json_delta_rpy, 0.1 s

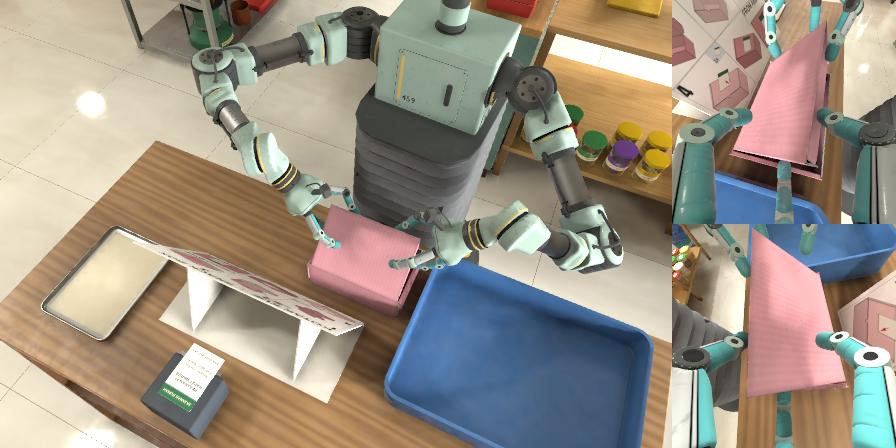R 473 -31 141, -11 69 -72, 79 -37 -48, 82, tips 0 -49 147, 42 24 146, -43 25 146. L 461 125 146, 23 -73 -64, -73 -57 39, 82, tips 0 49 146, 42 -24 147, -43 -25 147. Base. Camera 1029 279 1060, -50 -28 -82, -50 87 0

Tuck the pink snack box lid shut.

{"right": {"position": {"x": 0.2, "y": -0.3, "z": -0.9}, "grip": 0.56}, "left": {"grip": 0.56}}
